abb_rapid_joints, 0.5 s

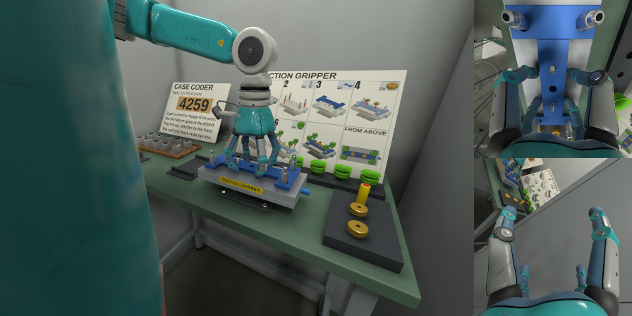R joints 19 36 20 121 101 -78 48, 420 -253 300, 39 91 -17, 91 -36 20, 126, tips 0 -73 123, 72 0 123, 0 72 123, -72 0 123. L joints 52 89 -64 126 -95 74 124, 343 381 74, 0 0 -100, 28 96 0, 59, tips 0 36 123, 36 0 123, 0 -36 123, -36 0 123. Torso joints 504. Base. Head 59 23. Camera 124 79 253, 47 79 -40, 86 -52 0
T_ROB_R: MoveAbsJ [18.8,35.7,20.1,120.9,101.2,-77.8,48.3], vmax, fine, tool0;
T_ROB_R: g_MoveTo 126.1;
T_ROB_R: Set_thumb [0.0,-72.6,123.2];
T_ROB_R: Set_index [72.4,0.0,123.3];
T_ROB_R: Set_middle [0.0,72.4,123.3];
T_ROB_R: Set_ring [-72.4,0.0,123.3];
T_ROB_L: MoveAbsJ [51.6,88.6,-63.9,125.9,-95.4,74.3,124.2], vmax, fine, tool0;
T_ROB_L: g_MoveTo 59.3;
T_ROB_L: Set_thumb [0.0,36.5,122.9];
T_ROB_L: Set_index [36.4,0.0,122.7];
T_ROB_L: Set_middle [0.0,-36.2,122.9];
T_ROB_L: Set_ring [-36.1,0.0,123.1];
Set_torso [503.5];
Set_base [0.0,0.0,0.0];
Set_head [59.0,23.4];

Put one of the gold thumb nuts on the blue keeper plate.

T_ROB_R: MoveAbsJ [18.8,35.7,20.2,120.9,101.2,-77.8,48.3], vmax, fine, tool0;
T_ROB_L: MoveAbsJ [53.7,90.1,-62.2,126.6,-92.0,76.6,123.0], vmax, fine, tool0;
T_ROB_L: g_MoveTo 41.2;
T_ROB_L: Set_thumb [0.0,26.4,122.9];
T_ROB_L: Set_index [27.2,0.0,122.7];
T_ROB_L: Set_middle [0.0,-26.8,122.9];
T_ROB_L: Set_ring [-26.8,0.0,123.0];
